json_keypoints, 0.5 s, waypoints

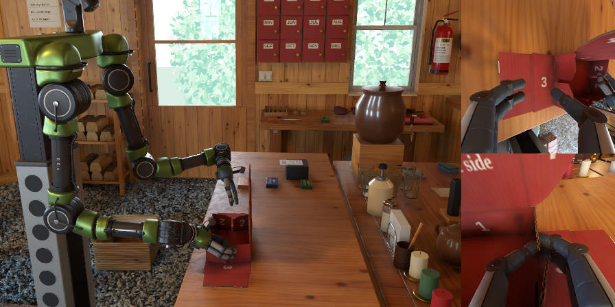R 560 -124 862, 87 7 -48, 8 -100 0, 0, tips 0 -6 143, 12 8 146, -12 8 147. L 525 222 899, 30 -52 -80, -6 -85 52, 39, tips 0 29 146, 12 -28 146, -12 -28 147. Base. Camera 716 -1502 1650, -11 95 -30, 99 11 -1
{"right": {"points": [454.9, -132.4, 919.6, 559.0, -113.9, 862.0, 560.6, -133.8, 862.0], "thumb": [0.0, -6.0, 143.2], "index": [11.5, 7.5, 145.6], "middle": [-11.5, 7.8, 146.6]}, "left": {"points": [489.1, 283.9, 995.8, 523.0, 196.8, 914.8, 526.8, 247.2, 883.9], "thumb": [0.0, 28.8, 145.6], "index": [11.5, -27.6, 146.3], "middle": [-11.5, -27.6, 146.6]}, "base": [0.0, 0.0, 0.000]}

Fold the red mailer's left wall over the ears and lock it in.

{"right": {"points": [452.2, -131.9, 903.1, 557.2, -113.0, 847.4, 558.9, -132.9, 847.4], "thumb": [0.0, 15.5, 130.4], "index": [11.5, -11.1, 137.0], "middle": [-11.5, -13.0, 135.7]}, "left": {"points": [492.6, 305.5, 976.3, 527.7, 228.1, 886.5, 527.8, 281.8, 860.2], "thumb": [0.0, 29.2, 145.6], "index": [11.5, -27.9, 146.3], "middle": [-11.5, -28.0, 146.7]}}
